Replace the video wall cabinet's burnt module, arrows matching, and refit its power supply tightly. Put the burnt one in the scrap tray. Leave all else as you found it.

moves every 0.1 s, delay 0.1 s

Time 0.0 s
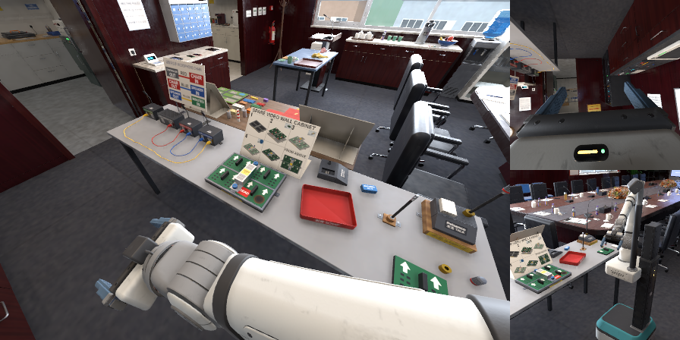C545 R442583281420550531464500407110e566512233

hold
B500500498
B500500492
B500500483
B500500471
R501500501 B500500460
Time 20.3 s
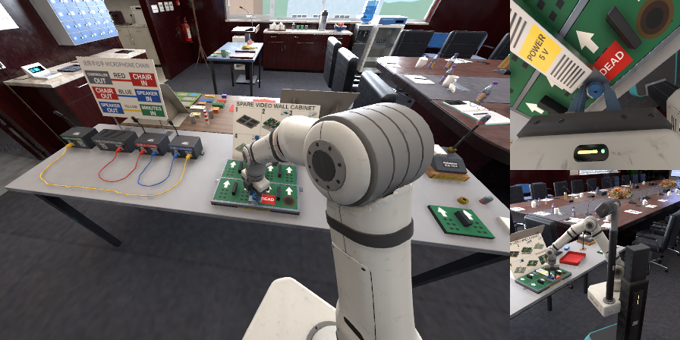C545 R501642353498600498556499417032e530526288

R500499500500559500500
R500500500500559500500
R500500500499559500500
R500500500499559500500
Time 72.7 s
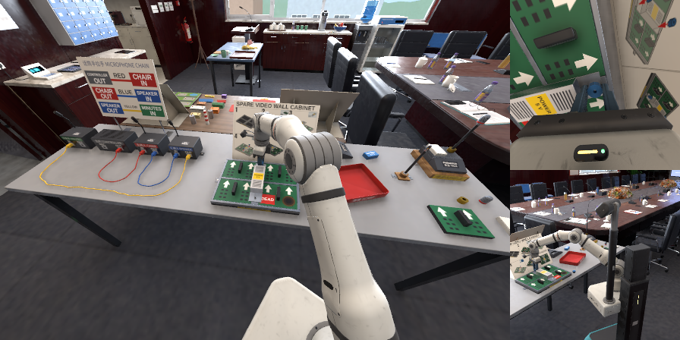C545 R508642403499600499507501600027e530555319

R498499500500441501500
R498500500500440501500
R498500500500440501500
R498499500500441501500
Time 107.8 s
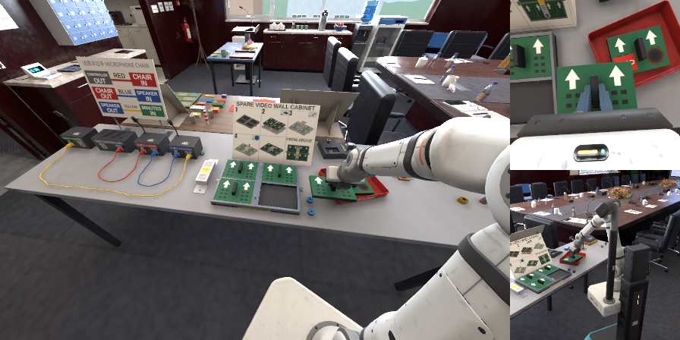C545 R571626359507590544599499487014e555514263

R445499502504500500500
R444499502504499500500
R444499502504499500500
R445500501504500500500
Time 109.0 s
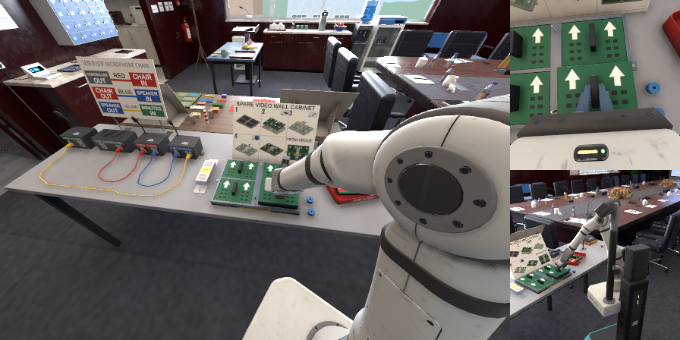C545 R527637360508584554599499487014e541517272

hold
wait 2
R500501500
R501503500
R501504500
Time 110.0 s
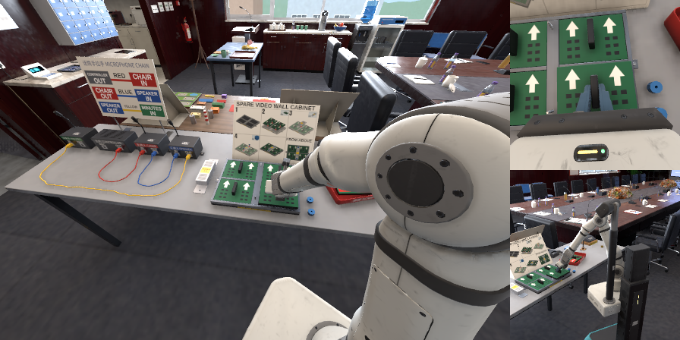C545 R527640360508584554599499487014e540518274

R500504500
R500505500500500500500
R500504500
R500504500
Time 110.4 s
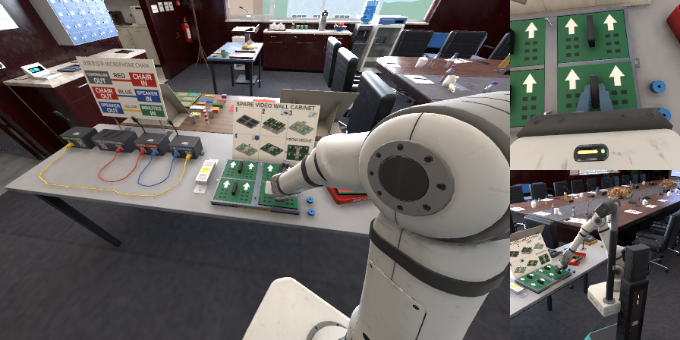C545 R527642360508584554599499487014e540519276

R500504499
R500503499
hold
hold
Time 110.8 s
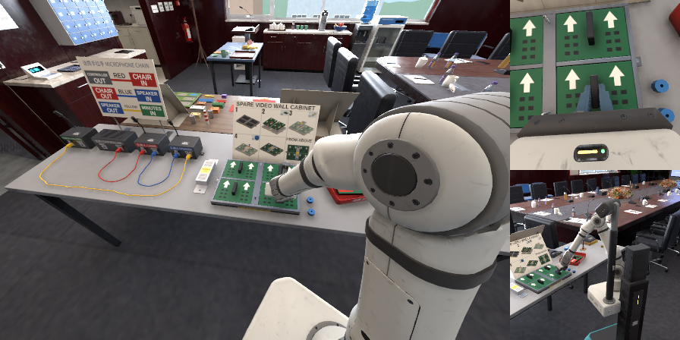C545 R527643360508584554599499487014e539519277

R500499500
hold
hold
R500500500
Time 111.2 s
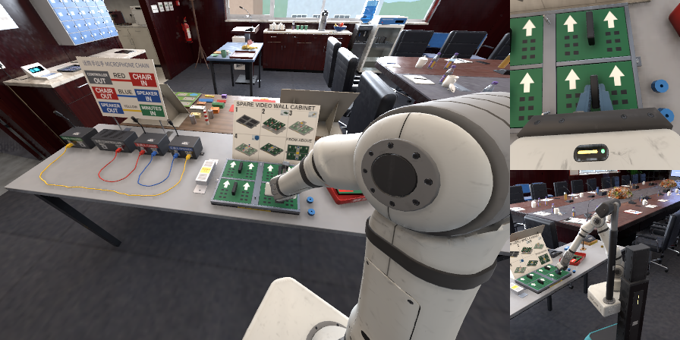C545 R527643360508584554599499487014e539519277

R500500500500500500520
hold
hold
hold
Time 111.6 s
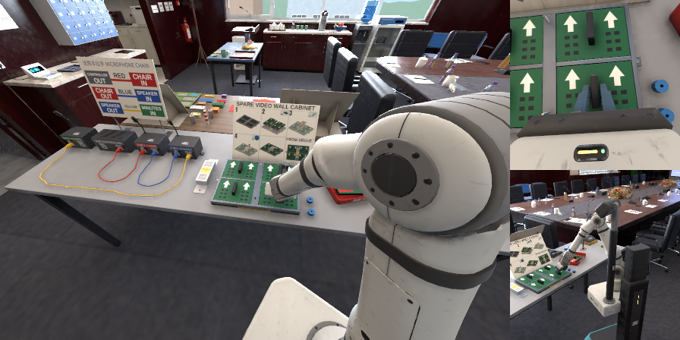C545 R527643360508584554599499487029e539519277

hold
hold
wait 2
R500489500
R498478501500500500540
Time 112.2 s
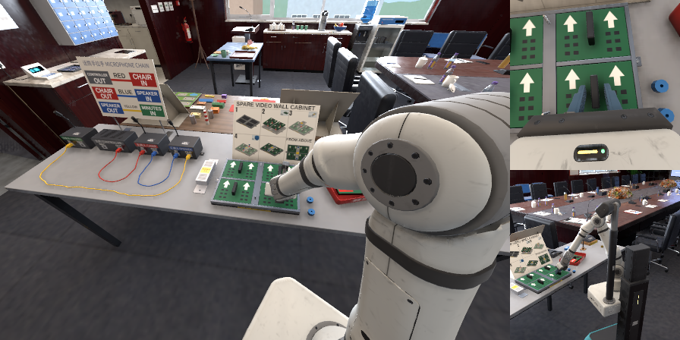C545 R527642360508584554599499487034e540519275

R488468505501500500540
R475468511501500500540
R462479517501500500537
R453492520
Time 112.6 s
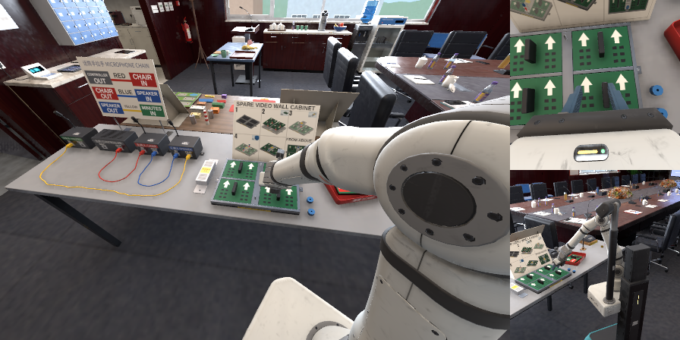C545 R517630365508583555599499487057e538517271

R449499522
R448499522501500500500
R449499522
R449500522502500501500
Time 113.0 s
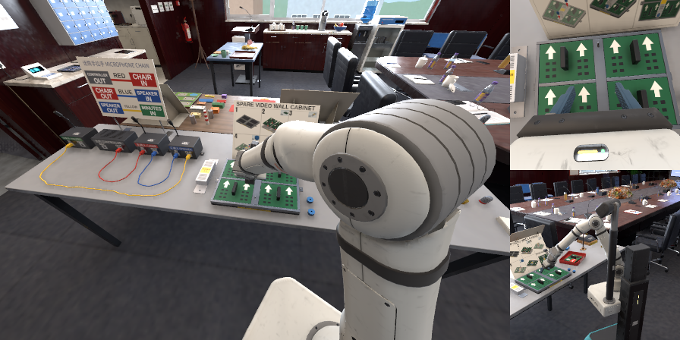C545 R495629374508583555599499487076e527523280

R449500522
R449500521
R449500521501500500500
R449500522
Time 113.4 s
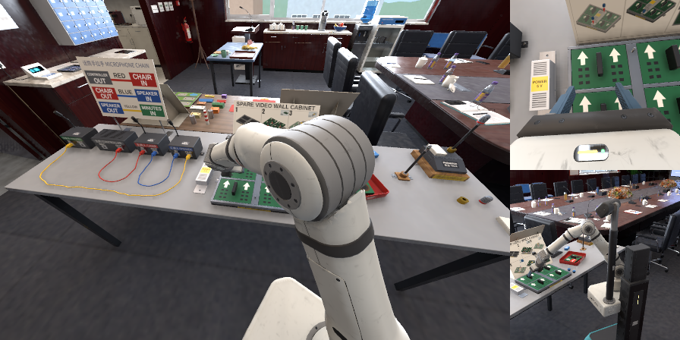C545 R472630383508582556599499486076e514532288

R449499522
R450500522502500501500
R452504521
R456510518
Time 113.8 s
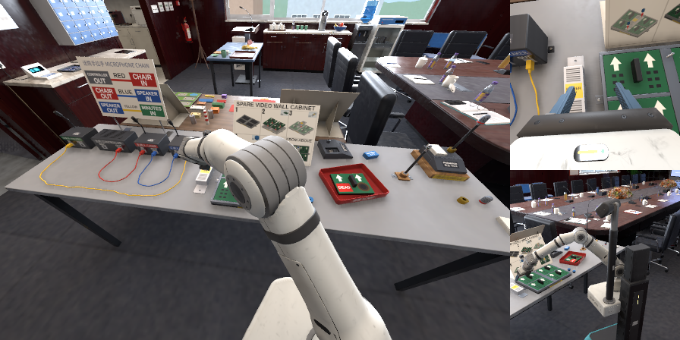C545 R453630392508582557599500486076e505542293

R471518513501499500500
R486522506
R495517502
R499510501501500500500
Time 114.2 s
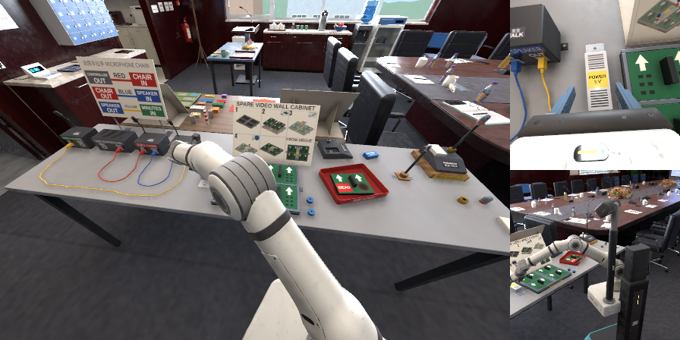C545 R442638396508581558599500487076e495555299

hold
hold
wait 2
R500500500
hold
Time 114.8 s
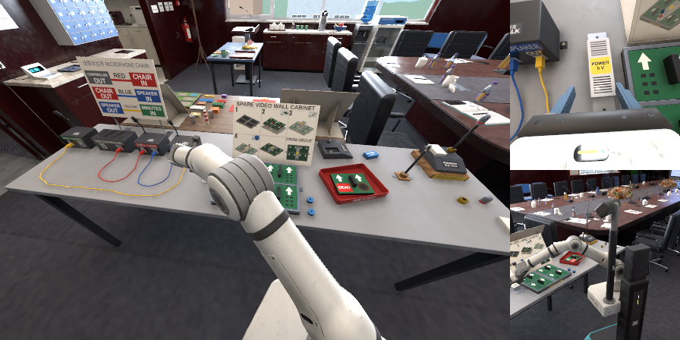C545 R442639396508581558599500486076e495556299

hold
R503496493
R506493487500499500500
R507496485
R506504487500499500500
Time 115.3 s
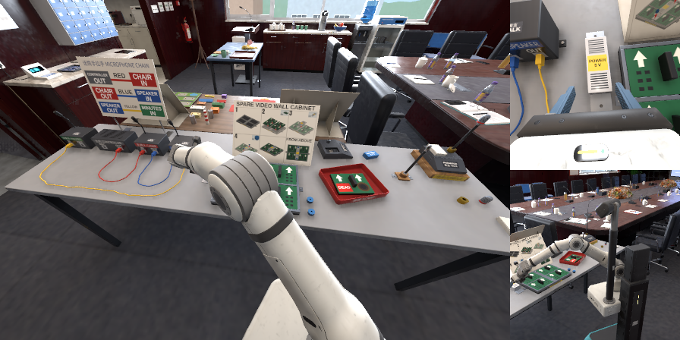C545 R443637393508581558599500487076e496552298

R503506492
R502504495
hold
hold
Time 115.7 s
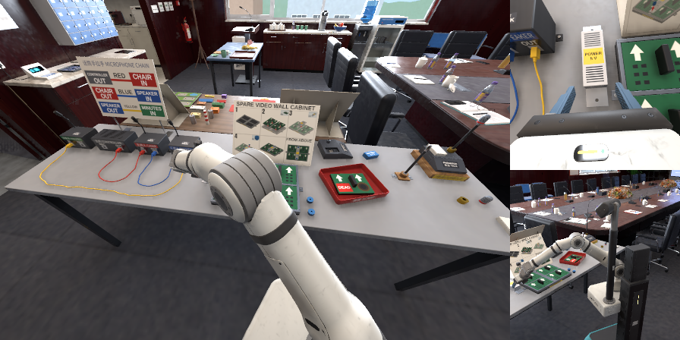C545 R445640390507581558599500488076e497549295

hold
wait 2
R502497510
R504494522
R506496534
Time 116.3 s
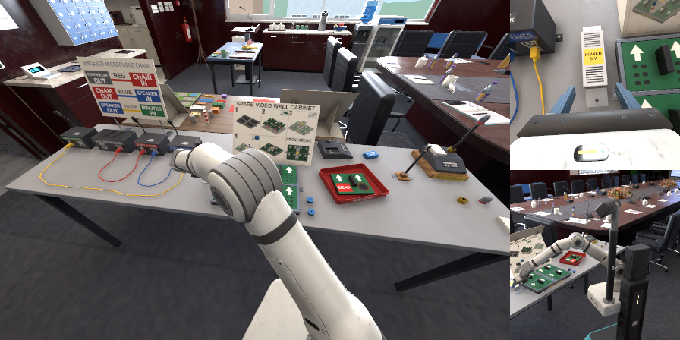C545 R445639393507581558599500488076e498551298

R506499540500501500500
R505503536
R505505527
R503504516
